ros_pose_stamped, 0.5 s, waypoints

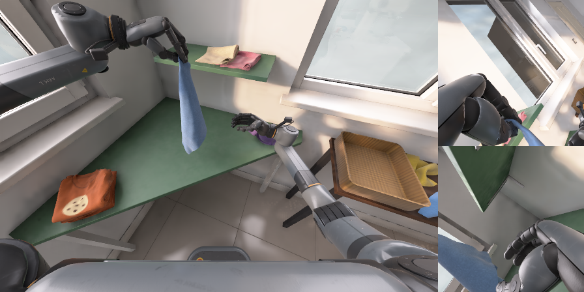R 593 -78 979, -35 93 9, 94 35 0, 34, tips 16 21 123, 26 72 125, 6 72 125, -15 72 121. L 585 104 1238, 22 -61 -76, -26 71 -65, 0, tips 12 -42 123, 23 -47 124, 6 -51 126, -13 -48 121. Base. Head 0 50. Camera 127 0 1398, 64 0 -77, 0 -100 0
right_pose: {position: {x: 0.5928, y: -0.0784, z: 0.9789}, orientation: {x: -0.385, y: -0.553, z: -0.419, w: 0.608}}
right_gripper: {position: 0.0344}
right_thumb: {thumb_x: 0.0164, thumb_y: 0.0211, thumb_z: 0.1234}
right_index: {index_x: 0.0257, index_y: 0.0715, index_z: 0.1251}
right_middle: {middle_x: 0.0056, middle_y: 0.0724, middle_z: 0.1248}
right_ring: {ring_x: -0.0149, ring_y: 0.0724, ring_z: 0.1212}
left_pose: {position: {x: 0.5850, y: 0.1040, z: 1.2375}, orientation: {x: -0.161, y: 0.923, z: -0.343, w: 0.060}}
left_gripper: {position: 0.0000}
left_thumb: {thumb_x: 0.0122, thumb_y: -0.0415, thumb_z: 0.1228}
left_index: {index_x: 0.0235, index_y: -0.0470, index_z: 0.1238}
left_middle: {middle_x: 0.0056, middle_y: -0.0509, middle_z: 0.1258}
left_ring: {ring_x: -0.0126, ring_y: -0.0480, ring_z: 0.1213}
base: {forward: 0.0000, left: 0.0000, turn_left: 0.000}
head: {pan: 0.001, tilt: 0.881}

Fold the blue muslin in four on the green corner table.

right_gripper: {position: 0.0343}
right_thumb: {thumb_x: 0.0156, thumb_y: 0.0212, thumb_z: 0.1235}
right_index: {index_x: 0.0261, index_y: 0.0715, index_z: 0.1251}
right_middle: {middle_x: 0.0056, middle_y: 0.0727, middle_z: 0.1248}
right_ring: {ring_x: -0.0148, ring_y: 0.0720, ring_z: 0.1215}
left_pose: {position: {x: 0.5850, y: 0.1040, z: 1.2376}, orientation: {x: -0.161, y: 0.924, z: -0.343, w: 0.060}}
left_thumb: {thumb_x: 0.0205, thumb_y: -0.0685, thumb_z: 0.1096}
left_index: {index_x: 0.0218, index_y: -0.0321, index_z: 0.1161}
left_middle: {middle_x: 0.0056, middle_y: -0.0390, middle_z: 0.1196}
left_ring: {ring_x: -0.0131, ring_y: -0.0479, ring_z: 0.1213}
base: {forward: -0.0001, left: 0.0000, turn_left: 0.000}
